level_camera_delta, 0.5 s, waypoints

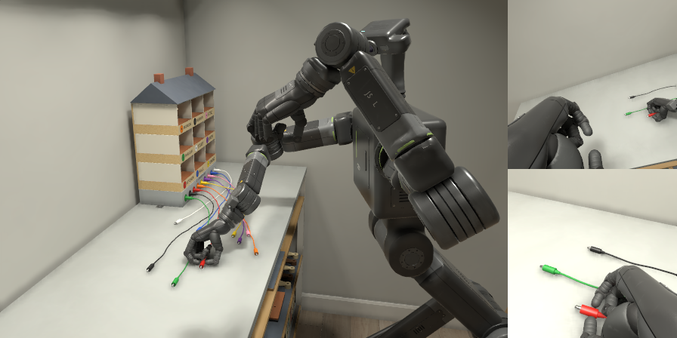R -144 605 1043, -5 85 -53, -99 0 11, 5, tips 17 32 106, 18 61 108, 6 43 74, -10 40 66, -21 39 60. L 42 202 804, 0 96 29, 100 0 -2, 10, tips 17 -29 106, 18 -65 108, 6 -43 74, -10 -40 66, -21 -39 59. Base. Camera 602, 0 30 95, 100 1 0

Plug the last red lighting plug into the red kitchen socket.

R500500500500500500495t501506498i502490497m499500500r500500500l500500499 L500500500500500500499t499500500i500500500m500500500r500500499l501500498 B500500500
